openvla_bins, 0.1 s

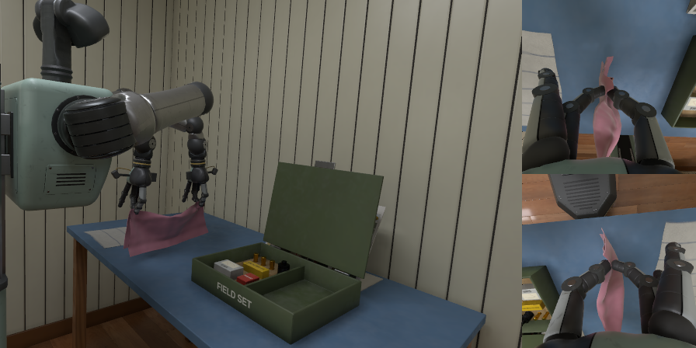R -437 122 1174, -14 99 4, -68 -12 72, 0, tips 0 -5 145, 23 85 142, 0 11 145, -23 78 145. L -246 114 1354, 2 98 17, 69 11 -71, 0, tips 0 5 145, 23 -84 143, 0 -11 146, -23 -86 142. Base. Camera 1266, 7 -99 -11

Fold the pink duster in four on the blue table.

129 131 128 128 128 128 0 128 128 128 128 128 128 128 128 128 128 128 128 129 132 128 128 128 128 0 128 128 128 128 128 128 128 128 128 128 128 128 128 128 128
